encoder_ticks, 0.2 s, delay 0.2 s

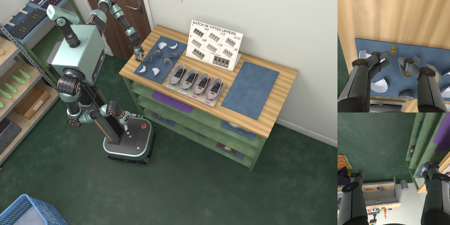R joints -21 9 140 7 -97 -67, 361 -253 201, 37 0 -93, 26 96 10, 126, tips 0 -75 146, 12 74 147, -12 74 147. L joints -57 76 120 45 -48 -64, 204 421 73, 0 0 -100, 25 97 0, 19, tips 0 18 145, 12 -18 146, -12 -18 146. Torso joints 910. Base. Camera 942 -939 1726, -21 46 -86, 97 19 -14
1811,2153,3642,2124,941,1287,126,0,-75,146,12,74,147,-12,74,147,1394,2918,3414,2555,1498,1321,19,0,18,145,12,-18,146,-12,-18,146,910,0,0,2048

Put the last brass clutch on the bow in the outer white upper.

1810,2153,3643,2124,941,1288,126,0,-75,146,12,74,147,-12,74,147,1412,2881,3406,2554,1478,1289,19,0,18,145,12,-18,146,-12,-18,146,910,0,0,2048
